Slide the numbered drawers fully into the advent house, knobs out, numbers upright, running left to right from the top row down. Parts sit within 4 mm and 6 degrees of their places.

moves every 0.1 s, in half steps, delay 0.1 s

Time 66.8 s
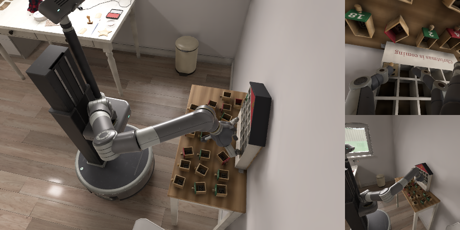C554 R571729375564577500500499600050t500463676i530625657m500536679r470624657e432698356

R460504529500500500500t500499500
R452508551500504500500e463488492
R448512568502506499500t500501500e467486497
R447514576503508501500e470478504
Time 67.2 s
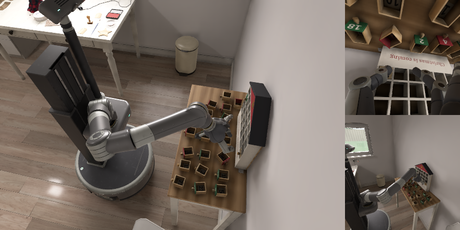C554 R563730382565576499501500600052t500461676i530625657m500536679r470624657e426696355

R446514581501508502500e477474508
R447516583501508502500
R448516580503506501500
R449516582503506501500
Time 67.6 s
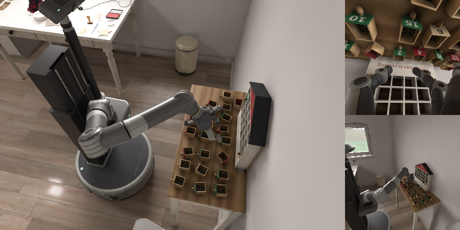C554 R551734399565576496508499600052t500462676i530625657m500536679r470624657e420690356

R449514582502508499500e496476518
R447514583503508501500e500478519
R449514582503506501500e506474523
R449516582501506502500e511472526
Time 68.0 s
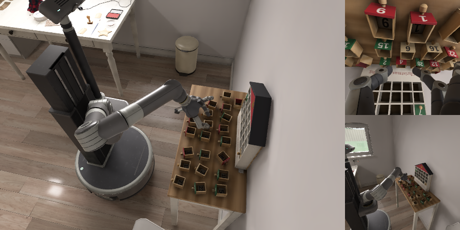C554 R539737418565576493514497599052t500462676i530625657m500536679r470624657e418685360

R447516583501506502500e515472531
R448516580503508501500e517472534
R450514580502508499500e519472536
R452514574500506500500e522472537
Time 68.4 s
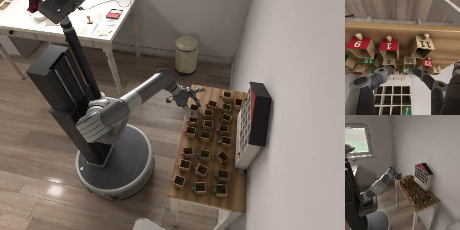C554 R528741436564576490520496598052t500462676i530625657m500536679r470624657e421678367

R465510555501504502500
R478506533
R490502514
hold
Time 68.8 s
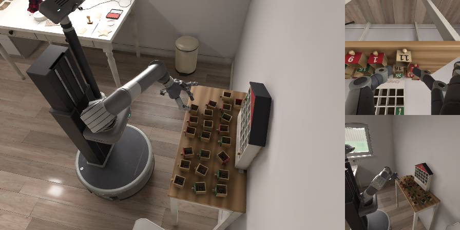C554 R520743448564576488523496597051t500462676i530625657m500536679r470624657e425673374

hold
R504514499
R504530499
R504536499
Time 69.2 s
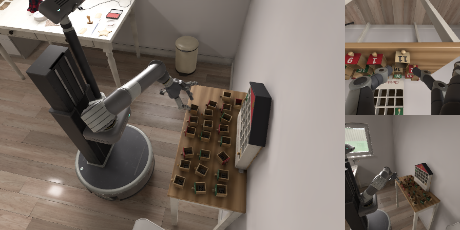C554 R519744449563577488523496597051t500462676i530625657m500536679r470624657e425673374

R500532500t500505500m500495500
R500520500m500494500
Rt500505500
R500502500t500506500m500494500
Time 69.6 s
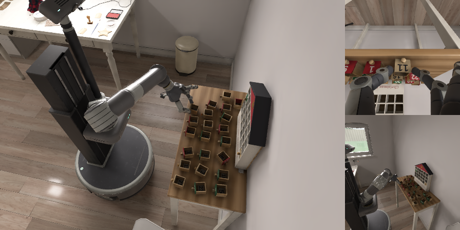C554 R520751449563576488523496597045t500464676i530625657m500533679r470624657e428674374

Rt500501500m500498500
Rt500503499i500497502m500494498r500498502
Ri500494505m500493498r500493506
Rt500505499i500493506m500493498
Ri500492506r500492506
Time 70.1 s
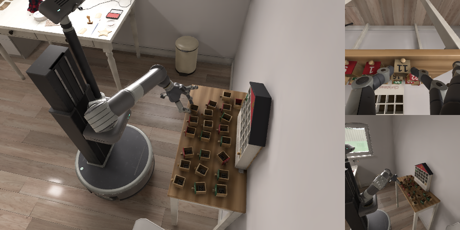C554 R520751449563577488523496597041t500466676i530622659m500530678r470623659e428674374

R500498500i500492506r500493505
R498486501i500493505r500493505
R500468500i500494504r500493505
R502452495
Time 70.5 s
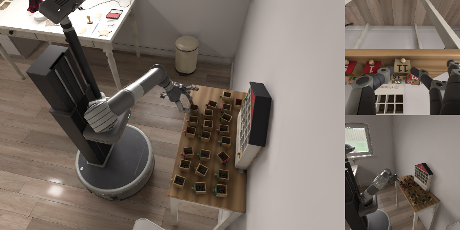C554 R520750449563577488523496597040t500467676i530613666m500530678r470613666e427674374

R505442490e481500490
R516448473500496500500e480510480
R530460453500494500500e477516470
R538462435501494497500e475524465
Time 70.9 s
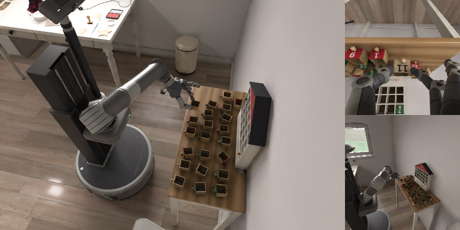C554 R521739446563577489521496598040t500467676i530609669m500530678r470609669e423674372

R544462427499494498500e475526465
R546460422499492498500
R547460424499492498500
R544460422499492498500
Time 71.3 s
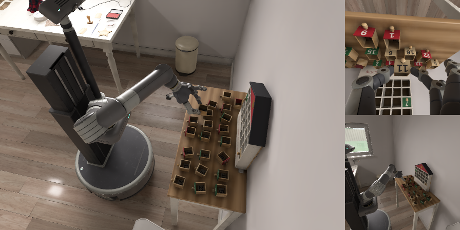C554 R531730430564576493516496599040t500467676i530609669m500530678r470609669e418680364

R546460422499492498500
R546460420499492498500
R546460422499492498500e504522482
R544460422499494496500e509522484
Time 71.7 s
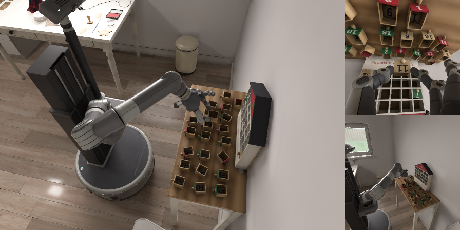C554 R541721413565576497509496600040t500467676i530609669m500530678r470609669e415684360

R546462422499494498500
R547460424499492498500
R546460426499492496500
R543464429499494496500
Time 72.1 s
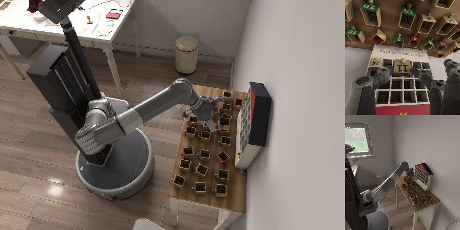C554 R552712395566575501503496600040t500467676i530609669m500530678r470609669e419688358

R542468438499494498500e530512502
R538480459
R531492480
R515496495499500498500
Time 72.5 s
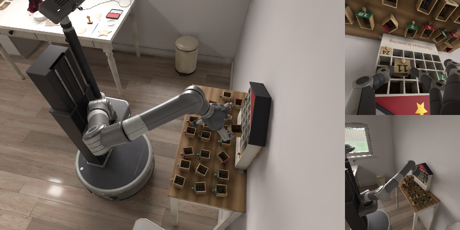C554 R561705382566575505498496600040t500467676i530609669m500530678r470609669e426690358

R504498499
hold
hold
hold
